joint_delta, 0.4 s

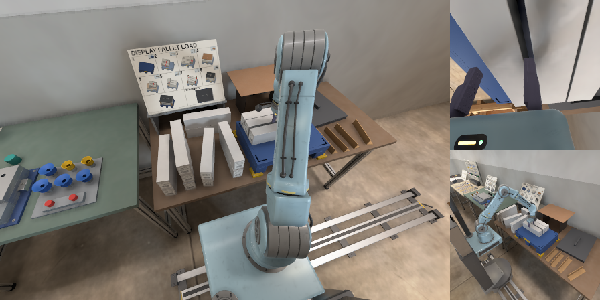R joints 19 39 -13 99 -1 49 38, 530 -246 188, 1 0 -100, 100 1 1, 60. Torso joints 532. Base. Camera 10 163 771, 57 -17 -80, -29 -96 0

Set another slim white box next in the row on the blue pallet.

R428433529570465489468505 B500500500
